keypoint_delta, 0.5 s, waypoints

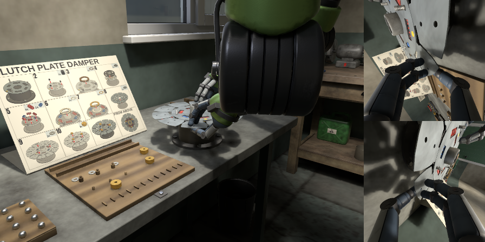R 62 256 995, -58 52 -63, -6 -80 -60, 3, tips 0 -16 146, 12 9 147, -12 -1 143. L 33 256 737, -59 52 62, 7 80 -60, 3, tips 0 16 145, 12 -9 146, -12 1 143. Base. Camera 347, 0 32 95, 100 1 0

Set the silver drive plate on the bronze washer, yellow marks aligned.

R500500500502518513499484486t500491500i500511500m500517502 L500500500502518487499485513t500508500i500488500m500483502 B500500500
